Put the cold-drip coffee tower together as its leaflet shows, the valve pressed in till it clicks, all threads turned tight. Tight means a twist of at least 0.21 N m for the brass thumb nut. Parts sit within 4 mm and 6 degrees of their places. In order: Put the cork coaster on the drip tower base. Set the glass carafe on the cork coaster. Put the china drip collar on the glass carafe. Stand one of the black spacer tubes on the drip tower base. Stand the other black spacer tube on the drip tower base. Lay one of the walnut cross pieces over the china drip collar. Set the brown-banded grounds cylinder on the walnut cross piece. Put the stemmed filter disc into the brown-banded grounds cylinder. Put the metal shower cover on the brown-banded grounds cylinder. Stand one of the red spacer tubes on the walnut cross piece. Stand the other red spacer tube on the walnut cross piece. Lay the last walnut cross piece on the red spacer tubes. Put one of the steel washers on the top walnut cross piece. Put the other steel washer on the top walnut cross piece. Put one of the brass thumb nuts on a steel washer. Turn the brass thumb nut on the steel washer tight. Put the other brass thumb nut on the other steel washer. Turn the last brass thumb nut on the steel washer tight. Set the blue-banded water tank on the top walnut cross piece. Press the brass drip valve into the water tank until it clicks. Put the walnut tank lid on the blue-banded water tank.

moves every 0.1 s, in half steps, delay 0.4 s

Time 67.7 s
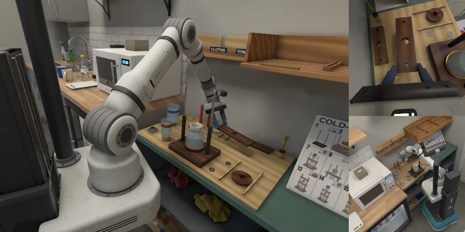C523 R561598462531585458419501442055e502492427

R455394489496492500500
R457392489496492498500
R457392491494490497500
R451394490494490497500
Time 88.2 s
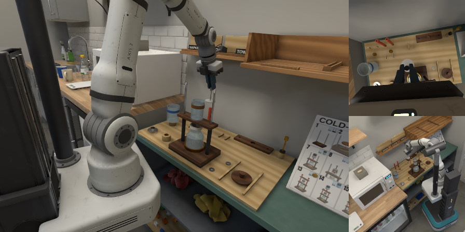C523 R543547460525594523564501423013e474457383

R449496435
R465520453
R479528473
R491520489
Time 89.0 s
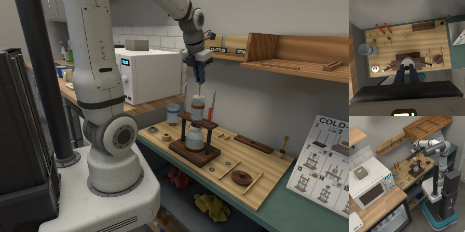C523 R527538438525594523566501425013e453453358

R500500500
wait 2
R500502500
R500506500
R500508500
R500510500
R500510500
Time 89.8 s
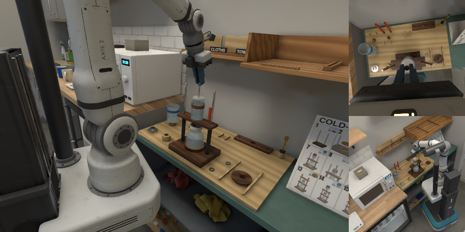C523 R527538438525594523566501425013e453453358

R500510500
R500508500
hold
hold
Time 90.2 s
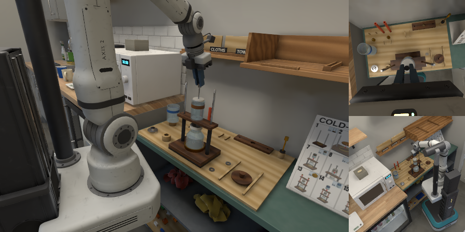C523 R526540438525594523566501425013e454453358

hold
R500514498
R500530498500498502500
R500550500
R502560500
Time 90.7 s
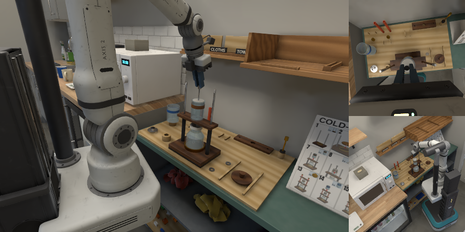C523 R526541438525594523566501425013e454453358

R500564500
R500556498
R498542500
R498528500
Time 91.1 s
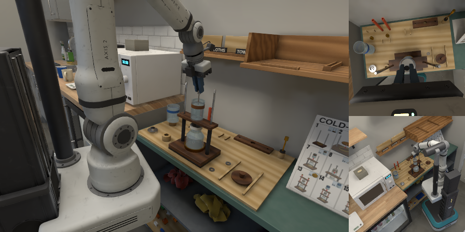C523 R527550437524594523566501425013e457453362

R500514500
hold
hold
hold
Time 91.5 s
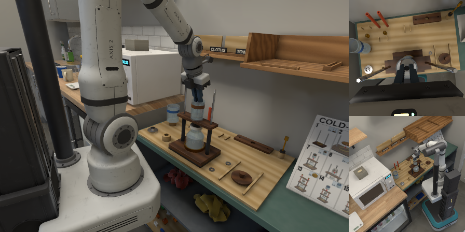C523 R526559437524594523566501425013e460453365

R500500500502500500510
R500500500502500500507
hold
hold
hold
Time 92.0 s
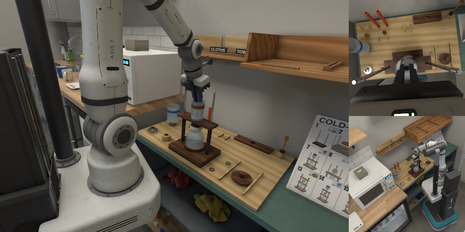C523 R527560437524594523566501425013e460453366

hold
hold
hold
hold
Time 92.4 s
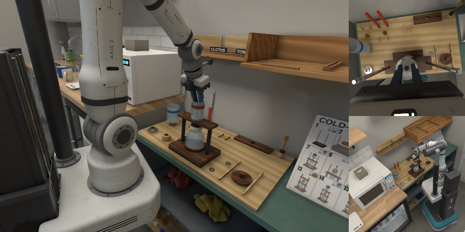C523 R527560437524594524566502425023e460453366

R496470502
R486446502500500500507
R450450510
R417480520500500500512
R405516535
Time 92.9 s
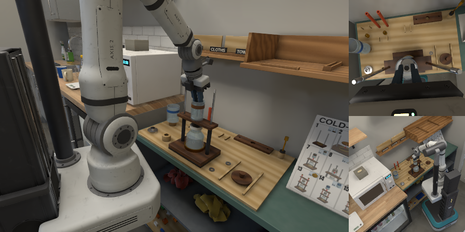C523 R526559437524594524566502425020e460453365

R412540548500500502506
R422562559495498505500
R434572566493494509506
R441578569490492513500
